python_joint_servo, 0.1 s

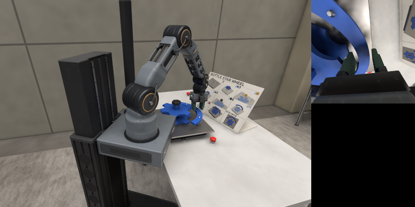R joints -62 38 103 0 39 121, 278 405 119, 0 0 -100, 85 52 0, 44. Torso joints 578. Base. Camera 306 -607 607, -26 87 -42, 96 29 0
arm.servo_j([-1.078, 0.660, 1.804, -0.006, 0.675, 2.106])
arm.gripper.move(0.044)
torso.move(0.578)
base.move(0.000, 0.000, 0.000)

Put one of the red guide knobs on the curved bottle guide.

arm.servo_j([-1.034, 0.597, 1.832, -0.007, 0.683, 1.859])
